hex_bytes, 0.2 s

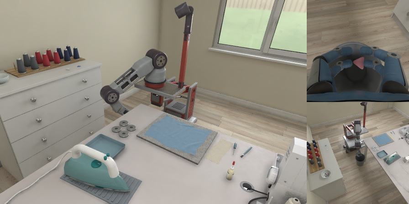R -212 1082 1227, -53 66 -53, -70 0 71, 15, tips 18 -18 129, 18 12 128, -18 21 131, -18 -22 131. Base. Camera 1437, 2 47 88, 100 -5 0

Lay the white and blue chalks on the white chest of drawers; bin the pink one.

800800800800800800DD28007EF80580082E8068008208108007E7805800800800
